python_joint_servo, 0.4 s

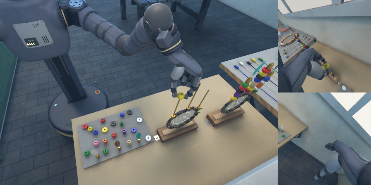R joints 99 51 -67 108 -107 95 -127, 540 -220 1034, 0 0 -100, 100 0 0, 96, tips 15 -12 123, 21 106 124, 4 106 125, -13 107 122, -28 104 102. L joints 75 28 -16 65 12 -100 55, 711 417 1019, 27 -20 -94, -54 -84 2, 9, tips 16 -28 125, 16 -62 126, 7 -44 67, -10 -41 60, -21 -40 54. Torso joints 549. Base. Camera 907 179 1362, -57 27 -77, 41 91 2
right.servo_j([1.723, 0.891, -1.177, 1.890, -1.860, 1.662, -2.218])
right.gripper.move(0.096)
right.move_thumb(0.015, -0.012, 0.123)
right.move_index(0.021, 0.106, 0.124)
right.move_middle(0.004, 0.106, 0.125)
right.move_ring(-0.013, 0.107, 0.122)
right.move_little(-0.028, 0.104, 0.102)
left.servo_j([1.310, 0.485, -0.287, 1.131, 0.202, -1.748, 0.969])
left.gripper.move(0.009)
left.move_thumb(0.016, -0.028, 0.125)
left.move_index(0.016, -0.062, 0.126)
left.move_middle(0.007, -0.044, 0.067)
left.move_ring(-0.010, -0.041, 0.060)
left.move_little(-0.021, -0.040, 0.054)
torso.move(0.549)
base.move(0.000, 0.000, 0.000)

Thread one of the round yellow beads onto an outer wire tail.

left.servo_j([1.289, 0.488, -0.283, 1.141, 0.202, -1.737, 0.973])
left.gripper.move(0.000)
left.move_thumb(0.017, -0.034, 0.123)
left.move_index(0.016, -0.056, 0.125)
left.move_ring(-0.010, -0.042, 0.059)
